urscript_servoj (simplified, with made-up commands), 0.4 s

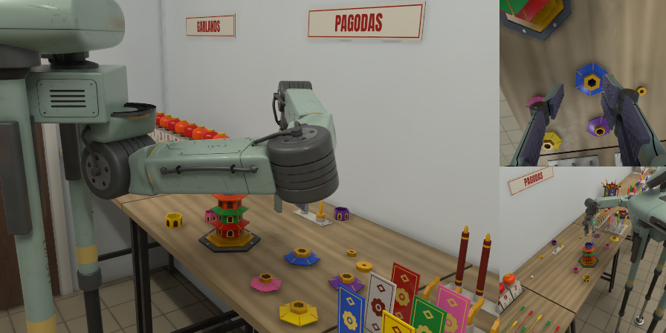R joints 38 97 -76 125 -76 97 -21, 568 162 136, -1 1 -100, 94 34 0, 49. Torso joints 618. Base. Camera 402 -844 507, 7 96 -27, 100 -7 1
servoj([0.6715, 1.6923, -1.3277, 2.1866, -1.3237, 1.6884, -0.3732])
rq_move(150)
set_torso([0.618])
set_base([0.000, 0.000, 0.0000])

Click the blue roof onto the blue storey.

servoj([0.7203, 1.6288, -1.4584, 2.1689, -1.4620, 1.6297, -0.4006])
